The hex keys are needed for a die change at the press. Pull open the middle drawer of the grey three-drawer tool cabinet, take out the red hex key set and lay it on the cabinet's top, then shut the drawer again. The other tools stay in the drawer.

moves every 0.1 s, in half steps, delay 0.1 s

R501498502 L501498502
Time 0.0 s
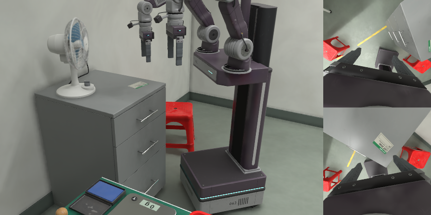C524 R478616676500600500475500597110e533529702 L513592582500600500475500597110e568523614

L501508507504498502500
L498524514511496507493
L495544522518492514500
L491560530523490520492
L490572536526488523500
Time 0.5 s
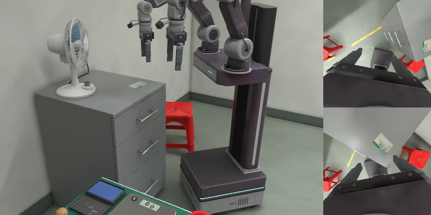C524 R478616676500600500475500597110e533529702 L512599585494599510472489595097e569523613

L488582540524486524493
L487590541521484524500
L485596542517482522494
L487598541512480518500
L488600540504480512493
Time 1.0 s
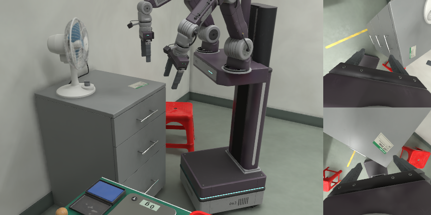C524 R478616676500600500475500597110e533529702 L508623595472592527463464586085e569523610

L493602539501482504500
L495602539503482498494
L497602541504484492500
L495604542507486489494
L495602542511490491500
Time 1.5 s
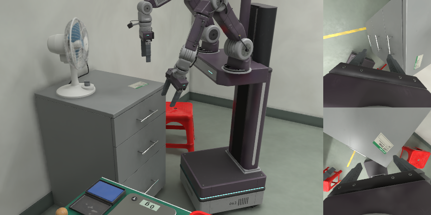C524 R478616676500600500475500597110e533529702 L506650605469592525450462578065e556531606

L494602543517490492493
L492602545519490495500
L489600544523490500495
L485598542522490505500
L481598541521488511495
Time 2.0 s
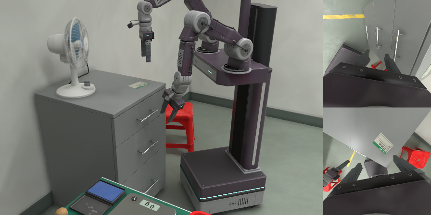C524 R478616676500600500475500597110e533529702 L504678617472588538441453565054e538553599

L477600539520486515500
L472600535516482518495
L469598532512480518500
L465598530508476519497
L463596524503476520500
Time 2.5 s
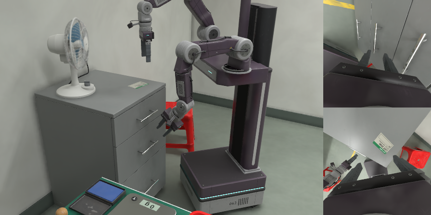C524 R478615676500600500475500597110e533529702 L498705626456577546439437548041e529585595

L462590520499476518500
L468572515498478514500
L476550511497482510500
L487526506498490507500
L494508502498496504500
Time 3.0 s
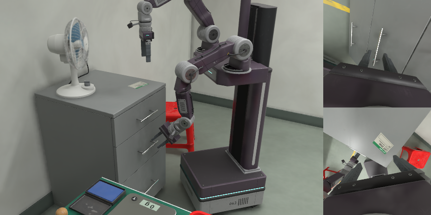C524 R478615676500600500475500597110e533529702 L490724631440571537439430536041e529611604

hold
L498498501
hold
hold
hold
hold
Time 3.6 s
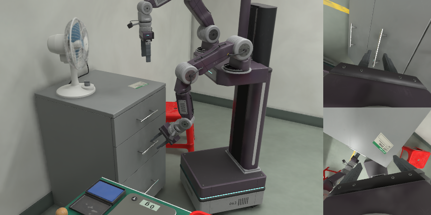C524 R478616676500600500475500597110e533529702 L489724631439571536439429536041e529613605

L501496502
hold
hold
L498502501500500500495
L486514508
L474528515500500500491
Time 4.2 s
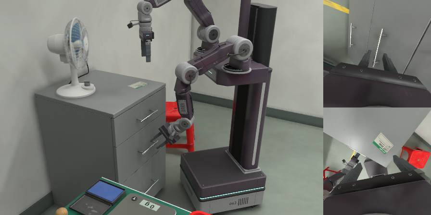C524 R478615676500600500475500597110e533529702 L489725631439571536439429536040e529613605

L468536518
L466536519
L472530517
L480522513
L489512506
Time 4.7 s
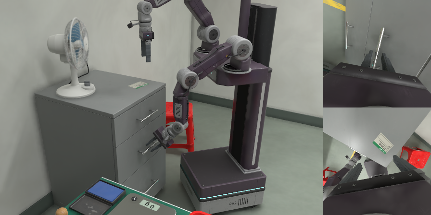C524 R478616676500600500475500597110e533529702 L481734636439571537439429536032e531622612

hold
hold
L503498500500500500490
hold
hold
L500498500
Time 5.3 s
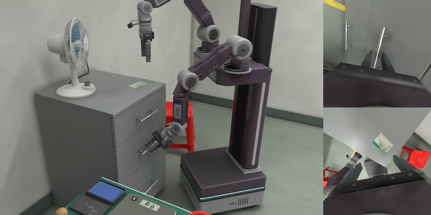C524 R478616676500600500475500597110e533529702 L480735636439571537439429536021e532624614

L500498500498500501478
hold
hold
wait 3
L515496493
L532496482
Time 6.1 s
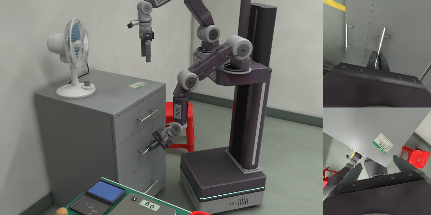C524 R478616676500600500475500597110e533529702 L480735636439571536439429536012e532624614

L556496468500500500500
L573496460
L582496455
R504498502 L584498454
L587498452
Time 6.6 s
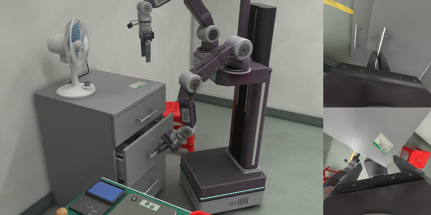C524 R478616676500600500475500597110e533529702 L492735629439571536439429536012e535623602

L588498450
R503498500 L587498452
L587498452
L588498450
L588498450
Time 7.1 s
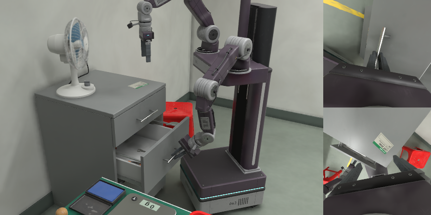C524 R478616676500600500475500597110e533529703 L515735616440570537439429536012e552624581

L586498450
L586498450
L586498450
L587498449
L587498449
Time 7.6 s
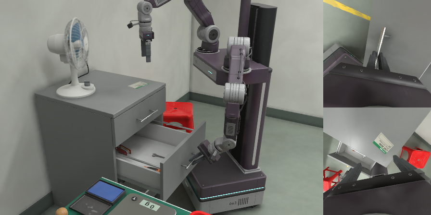C524 R478616676500600500475500597110e533529703 L540735601440570538439429536012e580624567

L587498449
L586498450
L581498451
L570500457
L557500465
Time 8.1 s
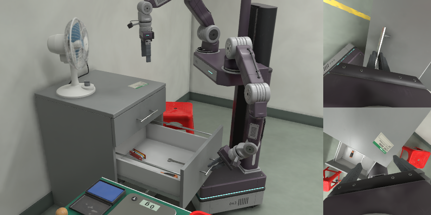C524 R478615676500600500475500597110e533529702 L563735587440570538440429536012e603623567

L540500473
L526500482
L514500489
hold
hold
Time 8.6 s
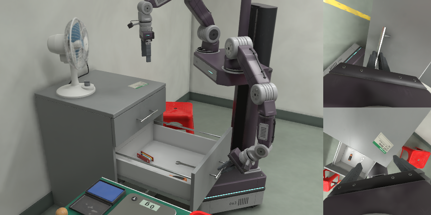C524 R478615676500600500475500597110e533529702 L572735582440570538439429536012e610625569

hold
L500498500500500500500
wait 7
L500498500500500500518
hold
hold
L500498503
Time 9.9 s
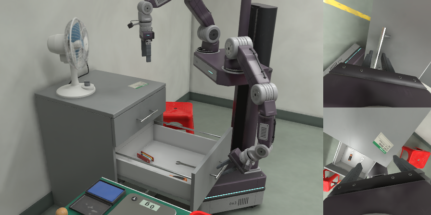C524 R478615676500600500475500597110e533529702 L573735582440570538439429536030e610625569

L503494500498500501504
L517480489497498500500
L531460481499500498506
L541432481499506493500
L539412485500514487504
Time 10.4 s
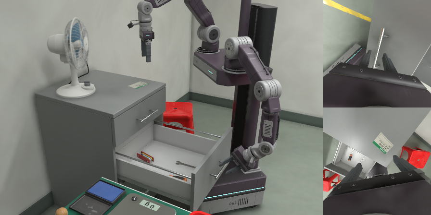C524 R478615676500600500475500597110e533529702 L577729579440571537439430536040e613620568

L528402490502522480500
L517402499501528476503
L510408503499530476500
L503416508497532477503
L496426511495534478500
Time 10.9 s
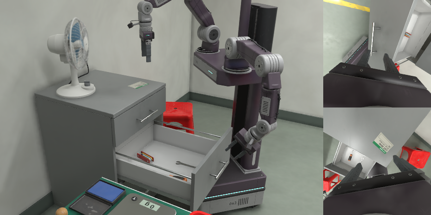C524 R478615676500600500475500597110e533529702 L583705577464582545436443551050e607590558

L486438514495534481500
L476452519493536485500
L472466520493538488504
L469476522493538488500
L468484520493538491500
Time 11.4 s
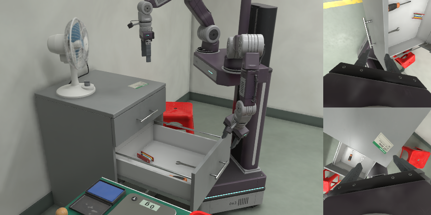C524 R478615676500600500475500597110e533529702 L578692581492589546448457574054e587570560

L466490522492538493500
L465494520492536493503
L465496520491536495500
L465498520489538496500
L462498520489538499500
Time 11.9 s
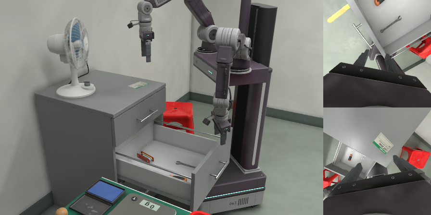C524 R478615676500600500475500597110e533529702 L569691586513592537474467591057e565565567

L459498519488536502503
L458498521487536503500
L456500522487536506500
L450500524488536507500
L446502525487534510504
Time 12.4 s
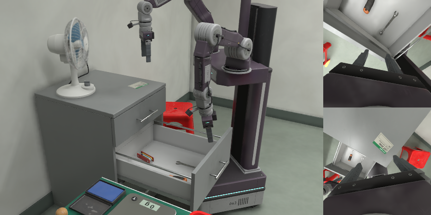C524 R478616676500600500475500597110e533529702 L557691592521596520507478597060e547562579

L440504527488534514500
L436506528491534517500
L429508533492532522500
L420514538493528526504
L412520544498524530500
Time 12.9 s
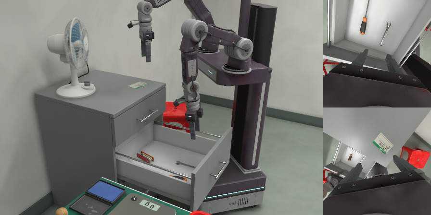C524 R478615676500600500475500597110e533529702 L539692600511599505539491592068e535561596

L409526549503520533500
L403530554510514535500
L400534554514510537500
L400540554519508536500
L401542553520508535503
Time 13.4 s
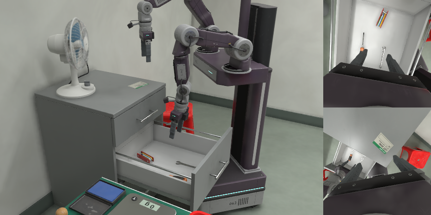C524 R478615676500600500475500597110e533529702 L514701614483598512553499585068e527569606

L404546553522506534500
L407548550522506531500
L412548547519506531500
L421542542517506528500
L442532530512506521500
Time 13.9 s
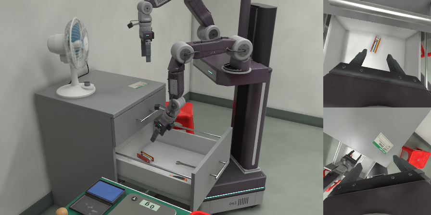C524 R478616676500600500475500597110e533529702 L490713628460586531559499580071e523589609

L462520517507504515500
L481508505
L494502499501500504500
hold
L500498497
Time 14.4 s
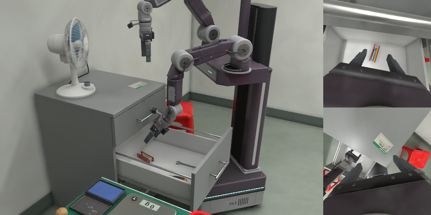C524 R478615676500600500475500597110e533529702 L483717632454581536562500579071e524599610

hold
R501504502 L502504499
R501518502e499518498 L502516499e500520500
R501534502e500536500 L500534500e500536500
R503546500e499546498 L500546500e500548500
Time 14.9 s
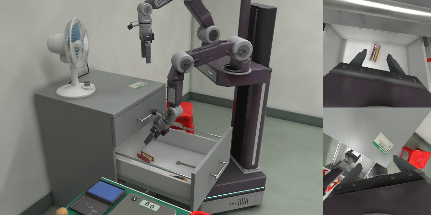C524 R478618676500600500475500597110e533530702 L483720632454581536562500579071e524601610

R502550499e497546500 L501550502e501552502
R503548500e497544500 L501548502e501550502
R501542502e500544500 L500542500e500546500
R501538502e500544500 L502538499e500540500
R501530502e501542502 L503528500e499532498
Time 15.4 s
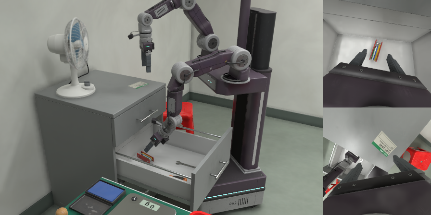C524 R478631676500600500475500597110e533542702 L483733632454581536562500579071e524614610

R503514500e501526502 L501514502
hold
L500498500
R501500502
hold
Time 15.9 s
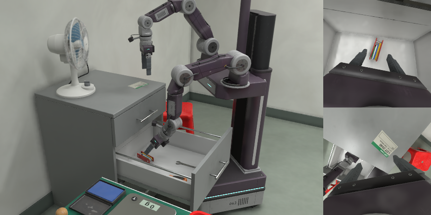C524 R478634676500600500475500597110e533547702 L483736632454581536562500579071e524617610

hold
L494512505
L485526510500500500495
L477540516
L474546518500498500491
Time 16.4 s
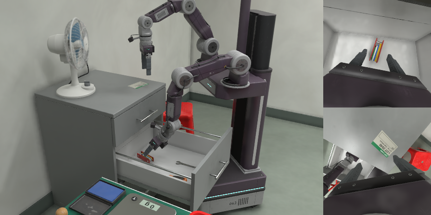C524 R478634676500600500475500597110e533547702 L481739633454581536562500579071e524621611

L475544517
L480538516
L483528514
L487520510
hold
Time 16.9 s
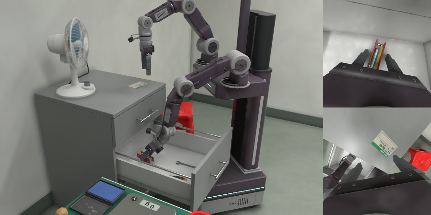C524 R478634676500600500475500597110e533547702 L475749637454581536561499579062e527634616

L498502501498500501497
hold
hold
L502498499500500500491
hold
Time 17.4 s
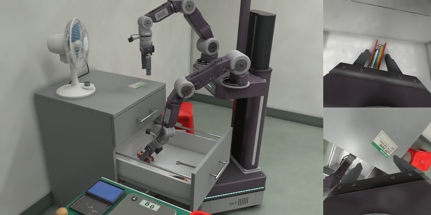C524 R478634676500600500475500597110e533547702 L474751638454581536561500579050e527636617

hold
hold
L501498502500500500460
L501498502500500500460
L501500502500500500490
L501500502500500500490
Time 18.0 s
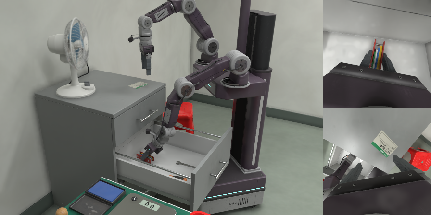C524 R478634676500600500475500597110e533547702 L474751638454581536561500579036e527636617

L500498500500500500490
hold
hold
L509478495
L520454489
L530430484498498494500
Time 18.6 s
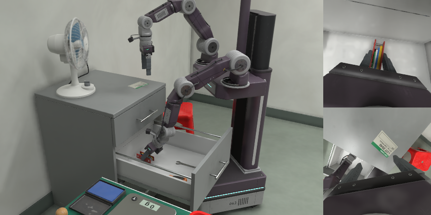C524 R478634676500600500475500597110e533547702 L475749637454581536561500579036e527634617

L539418479493496488500
L546408474488494482500
L550406470485494481500
L554406468482494481500
L554406468481494482500
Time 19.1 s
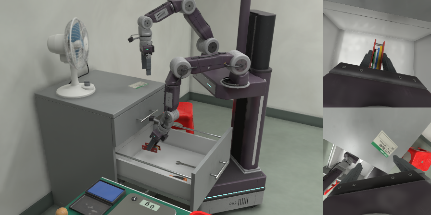C524 R478634676500600500475500597110e533547702 L485728630461588527557501582036e522605614

L552402469480496485500
L546400471480496488500
L540398473480496491500
L533396474481496492500
L525392477483494495500
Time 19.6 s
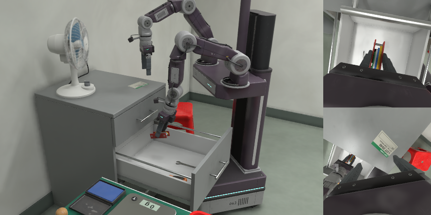C524 R478634676500600500475500597110e533547702 L497703622471595508554509584036e529575618

L518390481486492498500
L509388485491492502500
L503390488494492505500
L497396492498492507500
L493404495502492509500
